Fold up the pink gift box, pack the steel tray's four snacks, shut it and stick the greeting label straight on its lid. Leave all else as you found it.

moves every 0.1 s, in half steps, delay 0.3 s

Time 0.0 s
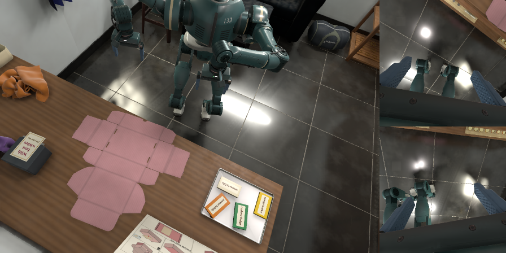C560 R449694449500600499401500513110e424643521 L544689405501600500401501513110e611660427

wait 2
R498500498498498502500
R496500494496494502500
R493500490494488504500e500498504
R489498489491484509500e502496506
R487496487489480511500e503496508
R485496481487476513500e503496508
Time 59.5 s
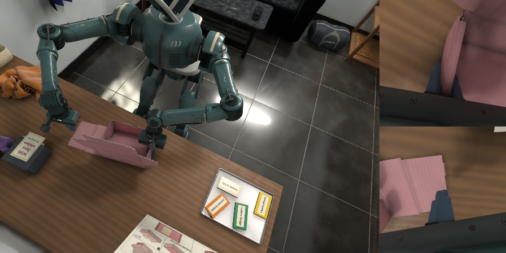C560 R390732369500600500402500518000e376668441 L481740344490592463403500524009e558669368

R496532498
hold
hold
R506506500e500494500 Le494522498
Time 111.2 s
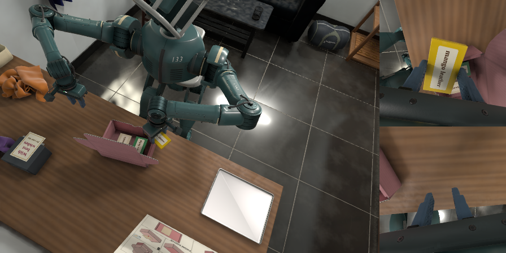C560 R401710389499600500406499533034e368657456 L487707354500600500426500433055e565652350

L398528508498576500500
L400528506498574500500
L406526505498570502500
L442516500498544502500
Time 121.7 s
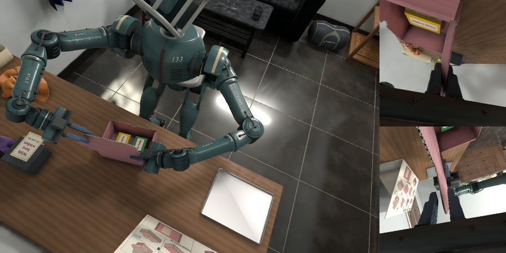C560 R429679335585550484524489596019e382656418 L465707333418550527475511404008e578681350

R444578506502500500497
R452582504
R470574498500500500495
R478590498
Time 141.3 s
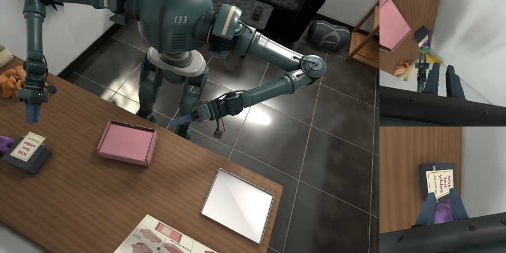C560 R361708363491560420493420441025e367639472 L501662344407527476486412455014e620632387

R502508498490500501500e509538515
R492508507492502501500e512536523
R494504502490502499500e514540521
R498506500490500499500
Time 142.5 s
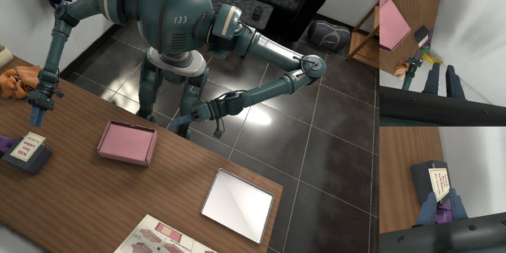C560 R359718364490526404493404475024e380671483 L501662344407527476486412455014e620633387

R497510462486500505500e504518452
R497504462496500502475e495504458
R498500476e494498476
hold
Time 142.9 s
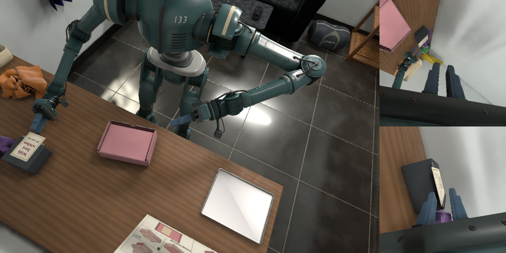C560 R358723360489501401500400499024e391686476 L501662344407527476486412454014e620632387

hold
hold
hold
hold
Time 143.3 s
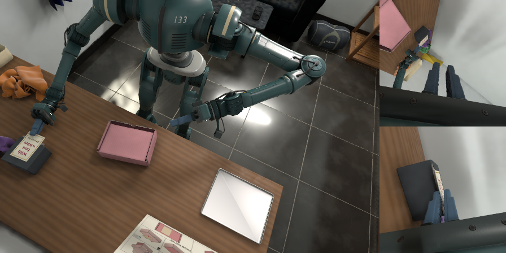C560 R358723355489500401500400500002e390686470 L501662344407527476486412455014e620632387

hold
R500490500 L482512505499508490503
R502480500 L469524508496514478500e475496458
R504476502e489486515 L464528507494514474495e468496450
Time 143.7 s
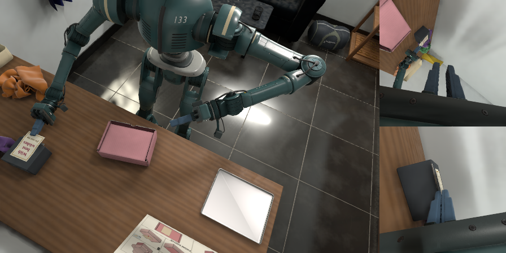C560 R358723355489500401501400500000e390686470 L501662344407527476486412455014e620632387

R506474502e487484513 L464530507496514472493
R516472501e491486519 L454540507493520464500
R532470504e496490526 L438554509490528453500
R554474504502496498500e502492530 L431560511490530445500
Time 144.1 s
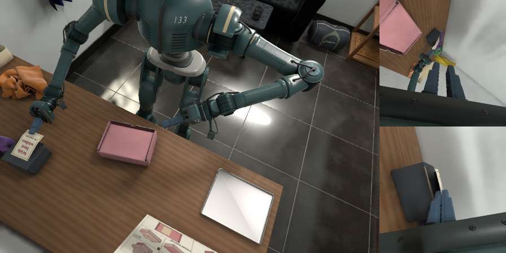C560 R358719356488500401500400500000e388685472 L494667346410541484469414459010e615632379

R573482507504494498500e514504531 L429560511490530443500
R587488508504494500500e530518532 L433560511490530443500
R595494507504494500500e544532531 L433560511490532443497
R597494507e548534526 L435558511488532443500
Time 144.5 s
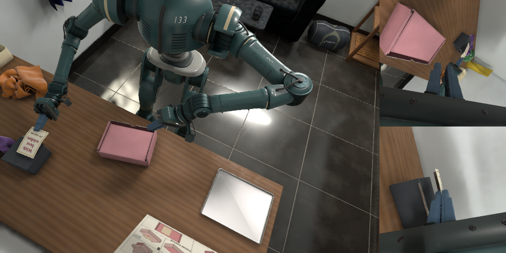C560 R367713356490502400499400498000e388682477 L481679347429570497432431475009e597628360

R595494507502496498500e554534524 L436556509488532445500
R569496505502494498500e537522515 L454536507493522460500
R528498502e504502504 L482514505497508484500
Re484488499
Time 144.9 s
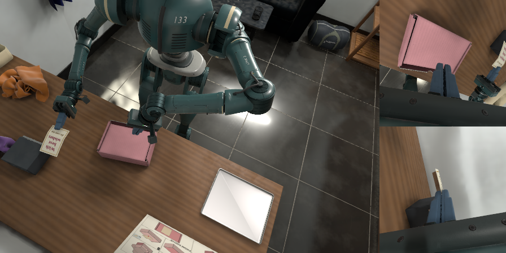C560 R389712358494505400499400495000e396688484 L467692349466594503406466500002e563622346

Re478484496
Re474482496
R498502500e469478494
Re465474491
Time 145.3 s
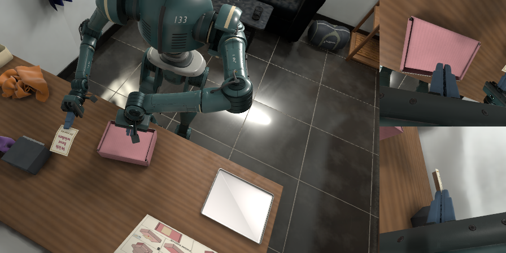C560 R395711358496505400498400495000e400690486 L463695350479598503403478507002e547621346

R504500500e461472489 L498502500500502498495
R534498501502498500500e486490497 L476520502497512480500
R573498507504496500500e529520510 L452538504493522460500
R595498509504496498500e547534515 L458532505493518466500
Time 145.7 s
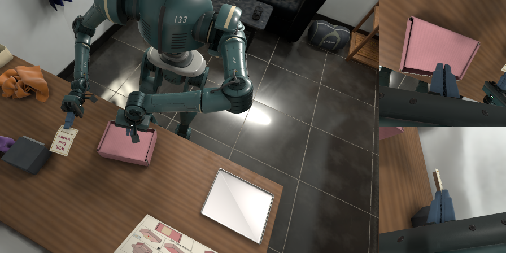C560 R395711358496505400499400495000e394686484 L463696350478598503403478507002e547621346

R599494509504494498500e539528507 L484512505497508486500
R601492506504494500500e520518497
R599494505504494500500e509512487 L502500498498500500500
R597496507504494500500
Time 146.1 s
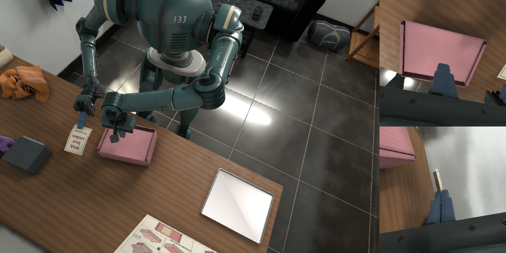C560 R411711360499508400497400492000e397688486 L455701351500600501402500519000e528623349

R599496507504494500500
R599494507504494500500
R595494507504494500500
R565498505504496498500
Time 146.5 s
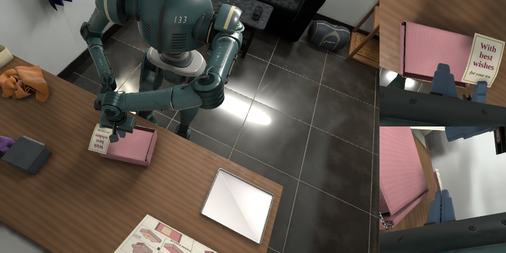C560 R433710361503511401497401489000e401692484 L455701350500600500402500519000e527623349

R524498502
R502500500500498500500
hold
hold
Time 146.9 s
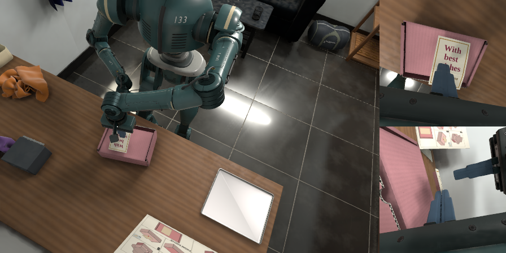C560 R450709362506514401497401486000e407697480 L456701350500600500402500519000e527623349

R500500500
hold
L500498502
hold
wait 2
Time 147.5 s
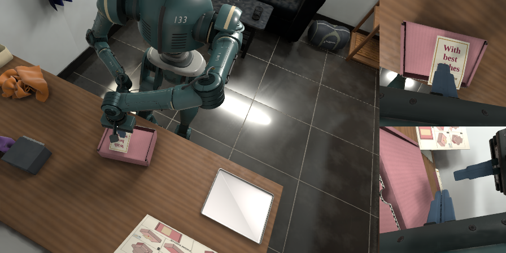C560 R450709362507514401497401486000e406696480 L456701350500600500402500519000e527623349

R494512504 L496512500
R491524511 L492524501
R489528513 L490528499
R489528511 L492526499
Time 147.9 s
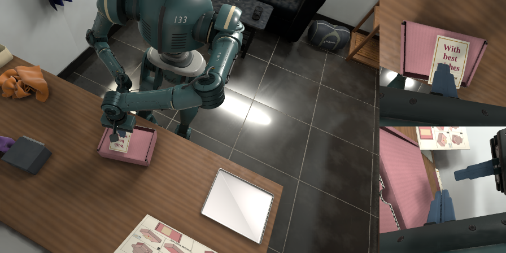C560 R450710362507514401497401486000e406696480 L455701351500600500402500519000e527623349

R489528511e505498514 L496516500
R491526511
R494514506
R498506502
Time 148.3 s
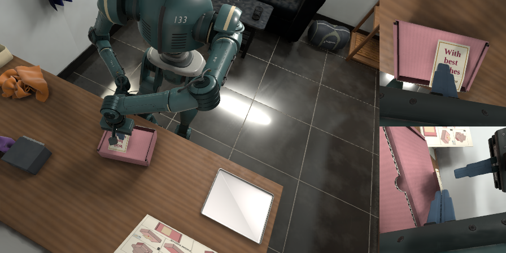C560 R448716365507514401497401486000e408696484 L454707351500600500402500519000e524626350

hold
hold
R504500496
R507498491
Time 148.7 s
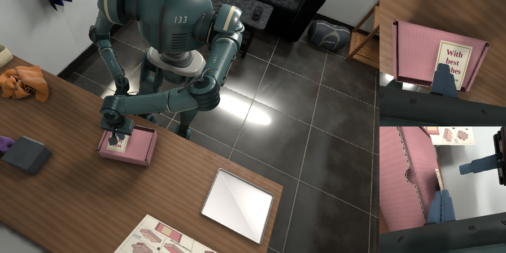C560 R447719366507514401497401486000e409696486 L454707351500600500402500519000e524627350

R509498491
R510500493
R510500493
R509500491
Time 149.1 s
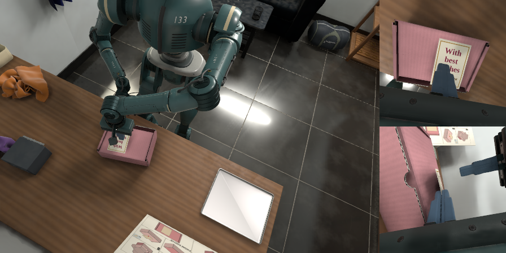C560 R448718365507514401497401486000e409697485 L454707351500600500402500519000e524627350

hold
hold
hold
hold
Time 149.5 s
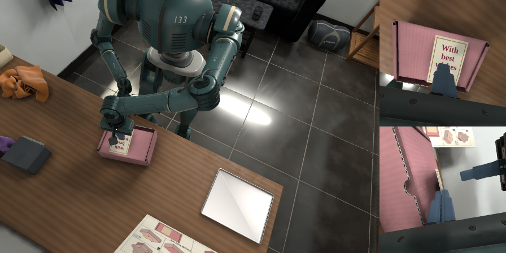C560 R450718363507514401497401486000e411698483 L454707351500600500402500519000e524627350

R502500504500502500500
R503500508
R502500506
hold
hold
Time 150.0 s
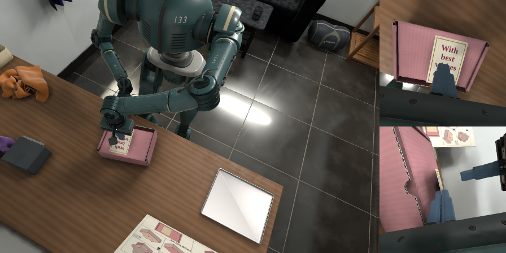C560 R450719364506514401497401486000e411698483 L454707351500600500402500519000e524627350

hold
R500502500 L493520488
R500504500 L486540477
R500506500 L486546475
R500504500 L488540479
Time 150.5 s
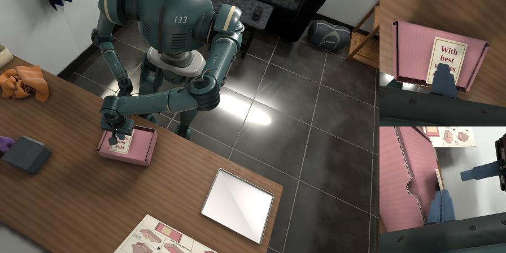C560 R450719365506514401497401486000e411698484 L453708350500600500402500519000e524627350

L491536483
L493532488
L498528494
L500522498
